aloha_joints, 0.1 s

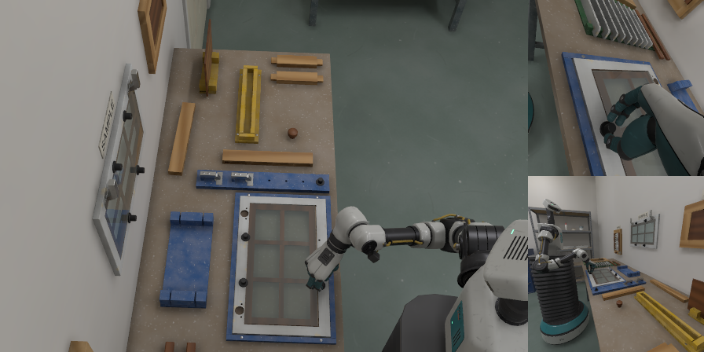R joints -9 35 130 53 -78 -26, 357 -238 41, 0 0 -100, 63 77 0, 18, tips 15 29 124, 24 61 124, 6 63 124, -10 42 56, -22 41 51. Torso joints 328. Base. Camera 467 537 1657, 5 -57 -82, -99 -13 3
[-0.152, 0.614, 2.268, 0.934, -1.360, -0.456, 0.18, 0.015, 0.029, 0.124, 0.024, 0.061, 0.124, 0.006, 0.063, 0.124, -0.010, 0.042, 0.056, -0.022, 0.041, 0.051, 0.328, 0.000, 0.000, 0.000]

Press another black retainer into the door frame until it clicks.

[-0.133, 0.750, 2.265, 1.054, -1.311, -0.434, 0.27, 0.015, 0.026, 0.124, 0.024, 0.067, 0.125, 0.006, 0.067, 0.125, -0.010, 0.040, 0.063, -0.021, 0.039, 0.057, 0.328, 0.000, 0.000, 0.000]
